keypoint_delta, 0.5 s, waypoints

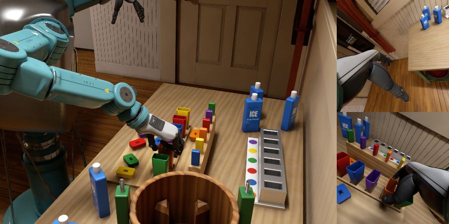R -3 545 779, 9 95 30, 96 0 -27, 36, tips 15 12 124, 15 82 126, 6 44 75. L -166 324 1383, 0 100 0, -96 0 -27, 96, tips 15 12 123, 21 -106 124, 4 -106 125. Base. Camera 628, 0 48 88, 100 0 0

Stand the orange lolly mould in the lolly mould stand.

R500500500512500496487500503t500509501i500490500m500500500
